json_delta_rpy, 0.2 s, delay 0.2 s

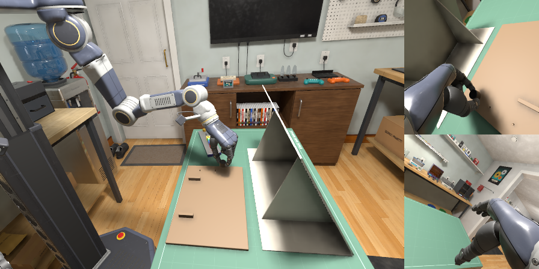R 484 -237 250, 64 -4 -77, 76 -6 64, 96, tips 15 -12 123, 21 106 124, 4 106 125, -13 107 122, -28 104 102. L 541 267 57, 0 0 -100, -97 25 0, 8, tips 15 -31 124, 16 -62 125, 7 -45 63, -10 -43 56, -22 -42 51. Base. Camera 734 -234 471, -40 77 -49, 90 43 -7

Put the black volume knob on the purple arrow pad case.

{"right": {"position": {"x": 0.2, "y": 0.5, "z": 0.0}}, "left": {"position": {"x": -32.0, "y": 41.8, "z": -0.1}, "rotation": {"roll": 0.0, "pitch": -0.1, "yaw": -17.4}, "grip": 0.00}}
